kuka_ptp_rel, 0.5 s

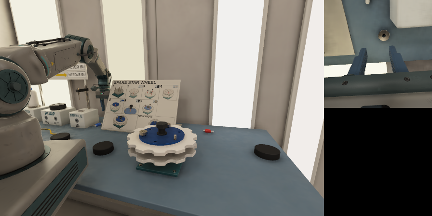R joints 7 67 14 47 -14 67 25, 758 -20 939, -1 -1 -100, 36 93 -1, 40. Torso joints 600. Base. Camera -269 -328 1172, 97 -5 -23, -6 -100 -2

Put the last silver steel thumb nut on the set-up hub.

PTP_REL {A1 -0.05, A2 1.16, A3 -0.26, A4 0.29, A5 -0.01, A6 -1.49, A7 0.03}
